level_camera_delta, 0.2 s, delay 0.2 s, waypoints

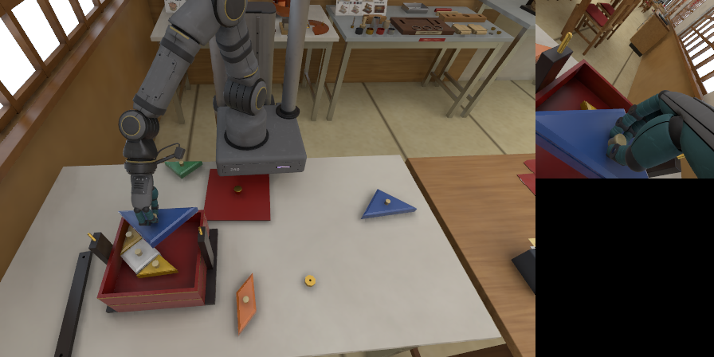R -254 563 341, 0 100 -4, -4 -4 -100, 7, tips 13 29 104, 20 47 105, 6 49 105. Base. Camera 754, 3 77 64, 100 -4 0

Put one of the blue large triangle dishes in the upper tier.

R496516510501503499493t501509497i499496499m500497499 B501500500
